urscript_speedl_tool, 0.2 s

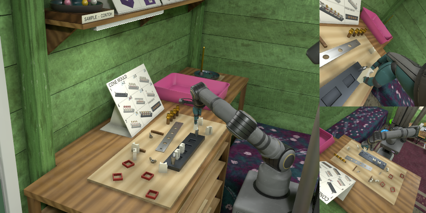R 214 713 1534, 0 100 -1, 26 0 96, 16, tips 13 19 104, 12 56 105, 6 38 53. Base. Camera 854, 2 39 92, 100 -5 0

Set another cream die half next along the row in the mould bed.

speedl(in_tool([0.071, -0.182, 0.128, -0.02, 0.03, 0.49]), a=5)
rq_move(253)
set_thumb([0.000, 0.000, 0.000])
set_index([0.000, 0.000, 0.000])
set_middle([0.000, 0.000, 0.000])
set_base([0.000, 0.000, 0.00])
